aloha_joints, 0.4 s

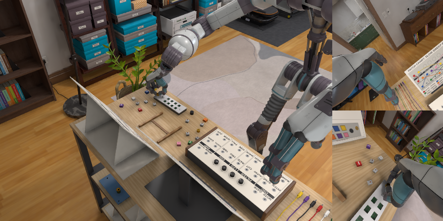R joints 40 48 -37 107 27 -100 96, 626 -362 25, -8 17 -98, 46 -87 -19, 2, tips 23 41 132, 27 72 136, 9 55 79. L joints 99 64 -60 88 73 -80 20, 771 487 483, 0 0 -100, -100 0 0, 119, tips 22 14 152, 30 -130 154, 6 -130 154. Torso joints 534. Base. Camera 1186 669 936, -38 -65 -66, -86 52 -1
[1.722, 1.117, -1.040, 1.532, 1.271, -1.403, 0.355, 1.00, 0.022, 0.014, 0.152, 0.030, -0.130, 0.154, 0.006, -0.130, 0.154, 0.694, 0.834, -0.641, 1.861, 0.467, -1.740, 1.669, 0.02, 0.023, 0.041, 0.132, 0.027, 0.072, 0.136, 0.009, 0.055, 0.079, 0.534, 0.000, 0.000, 0.000]

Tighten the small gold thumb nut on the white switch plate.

[1.723, 1.117, -1.039, 1.533, 1.271, -1.404, 0.356, 1.00, 0.022, 0.014, 0.152, 0.030, -0.130, 0.154, 0.006, -0.130, 0.154, 0.696, 0.869, -0.661, 1.871, 0.493, -1.651, 1.532, 0.03, 0.023, 0.041, 0.132, 0.027, 0.073, 0.136, 0.009, 0.055, 0.079, 0.534, 0.000, 0.000, 0.000]
